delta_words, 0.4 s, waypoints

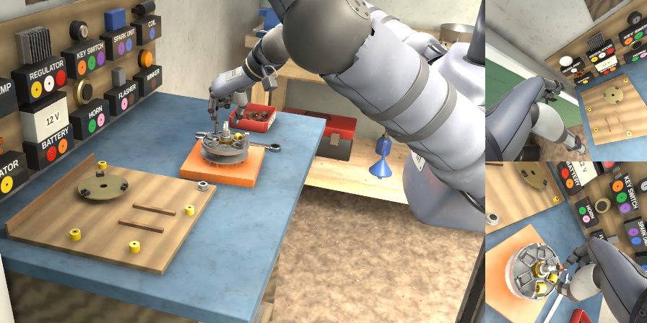R -12 457 1081, 0 96 29, -100 0 0, 15, tips 15 26 124, 15 67 126, 7 44 65, -10 42 58, -22 41 52. L -118 126 789, 0 100 0, 100 0 -8, 96, tips 15 12 123, 21 -106 124, 4 -106 125, -13 -107 122, -28 -104 102. Base. Camera 570, 3 46 89, 100 -6 0

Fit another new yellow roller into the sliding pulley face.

R left 20 up 33 near 66 tipnear 14 ccw 18 tipright 2 open 3t500499500i500504500m499500508r501499506l500499505 L right 0 B500500500
